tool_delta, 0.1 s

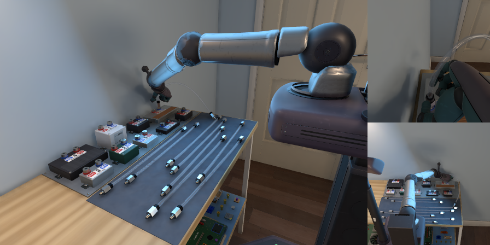R -155 377 1158, -43 81 40, 69 0 73, 17, tips 17 25 107, 17 69 108, 6 43 74, -10 41 63, -22 40 58. Base. Camera 451, -1 40 91, 100 3 0

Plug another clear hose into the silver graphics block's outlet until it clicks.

R493499486500500500499t500500500i500500500m500500500r500500502l500500501 B500500500
